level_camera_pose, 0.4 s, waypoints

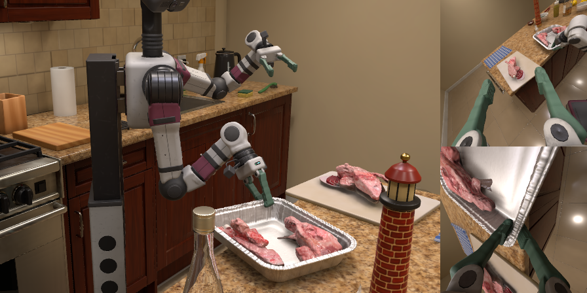R 136 546 1291, 43 80 -41, -41 58 70, 5. L 220 248 1772, 39 37 -84, -92 14 -37, 77. Camera 590, 1 29 96, 100 -2 0
R534636573543580459459558570005 L555562693539537416408514463077

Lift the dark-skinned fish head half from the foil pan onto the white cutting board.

R523636556542572444452570553000
